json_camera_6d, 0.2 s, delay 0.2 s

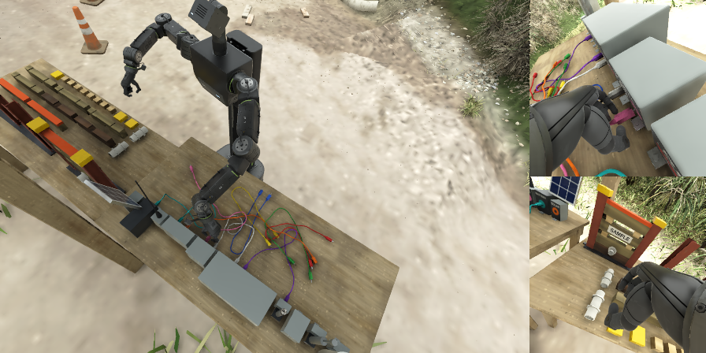R -717 -449 1391, 11 65 75, -63 63 -45, 15, tips 14 20 91, 14 59 92, 6 37 62, -8 34 56, -18 33 50. L -255 280 1151, -35 61 71, -81 -57 9, 12, tips 13 -22 91, 15 -57 92, 5 -36 60, -8 -34 52, -19 -33 46. Base. Camera 1182, 9 -52 -85
{"right": {"position": [-0.717, -0.449, 1.391], "rotation": [0.768, 0.422, -0.482, -0.631, 0.629, -0.454], "gripper": 0.015, "thumb": [0.014, 0.020, 0.091], "index": [0.014, 0.059, 0.092], "middle": [0.006, 0.037, 0.062], "ring": [-0.008, 0.034, 0.056], "little": [-0.018, 0.033, 0.050]}, "left": {"position": [-0.255, 0.280, 1.151], "rotation": [-0.461, 0.546, -0.700, -0.814, -0.574, 0.088], "gripper": 0.012, "thumb": [0.013, -0.022, 0.091], "index": [0.015, -0.057, 0.092], "middle": [0.005, -0.036, 0.060], "ring": [-0.008, -0.034, 0.052], "little": [-0.019, -0.033, 0.046]}, "base": [0.000, 0.000, 0.000]}

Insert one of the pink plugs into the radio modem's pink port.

{"right": {"position": [-0.716, -0.449, 1.391], "rotation": [0.768, 0.423, -0.482, -0.631, 0.629, -0.454], "gripper": 0.015, "thumb": [0.014, 0.020, 0.091], "index": [0.014, 0.059, 0.091], "middle": [0.006, 0.037, 0.062], "ring": [-0.008, 0.034, 0.055], "little": [-0.017, 0.033, 0.050]}, "left": {"position": [-0.249, 0.275, 1.157], "rotation": [-0.461, 0.548, -0.698, -0.814, -0.575, 0.086], "gripper": 0.011, "thumb": [0.014, -0.024, 0.090], "index": [0.015, -0.055, 0.092], "middle": [0.005, -0.036, 0.061], "ring": [-0.008, -0.034, 0.054], "little": [-0.018, -0.033, 0.050]}, "base": [0.000, 0.000, 0.000]}
